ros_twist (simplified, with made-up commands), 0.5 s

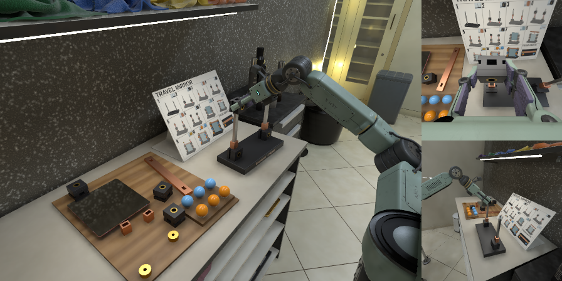R 757 -380 261, 76 -8 -64, -10 -100 0, 49. Base. Camera 320 401 625, 51 -70 -50, -81 -59 1

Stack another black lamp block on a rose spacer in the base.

twist: {linear: {x: 0.000, y: 0.000, z: -0.119}, angular: {x: 0.00, y: 0.00, z: 0.00}}
gripper: {position: 0.037}
cmd_vel: {linear: {x: 0.000, y: 0.000}, angular: {z: 0.000}}
